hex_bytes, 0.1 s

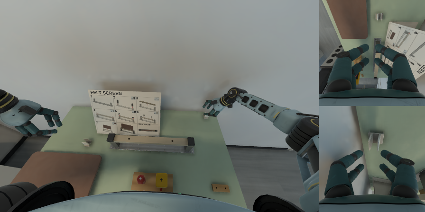R 333 597 440, -33 92 21, -6 20 -98, 38, tips 19 -27 131, 19 27 131, -19 27 131, -19 -27 131. L -415 371 192, 18 98 -1, 6 0 100, 12, tips 19 14 131, 19 -14 131, -19 -14 131, -19 14 131. Base. Camera 681, 0 78 63, 100 0 0

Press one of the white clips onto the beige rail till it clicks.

7FF7FC806800800800A86800800800800800800800800800800800800800800800800800800E3B800800800800800800800800800800800800800800800
